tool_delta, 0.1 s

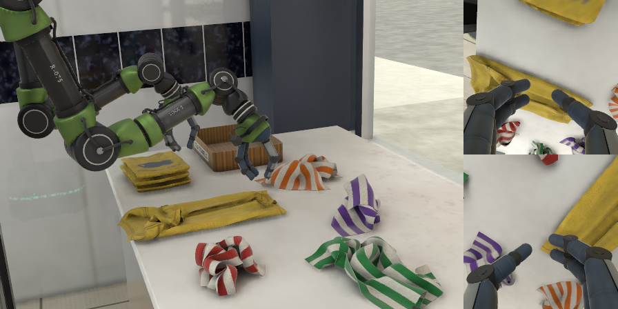R 45 495 1391, 11 99 3, -85 8 51, 23, tips 0 -20 145, 12 19 146, -12 19 147. L -167 482 1627, 7 97 -23, 80 8 60, 28, tips 0 23 145, 12 -22 147, -12 -22 146. Base. Camera 644, -2 30 95, 100 5 0

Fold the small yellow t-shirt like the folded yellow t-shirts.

R519487487497502484499t500500500i500500500m500500500 L511519486498507500501t500501500i500500500m500499500
